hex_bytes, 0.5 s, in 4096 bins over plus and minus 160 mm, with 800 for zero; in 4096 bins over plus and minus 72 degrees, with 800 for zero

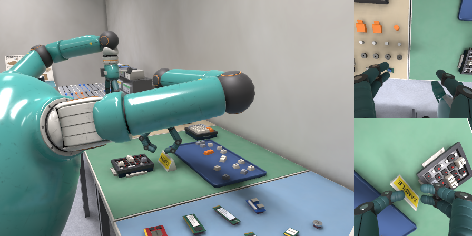R -65 362 925, -10 99 1, -98 -11 19, 27, tips 0 -23 130, 12 21 131, -12 21 131. L -254 246 1188, 1 100 0, 40 0 -92, 97, tips 0 58 145, 12 -57 146, -12 -57 147. Base. Camera 417, -1 26 97, 100 3 0

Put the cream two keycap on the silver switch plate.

7751C376B86B7C7B37C8F800800800800800800800800800800800800800800800396800800800800800800800800800800800800
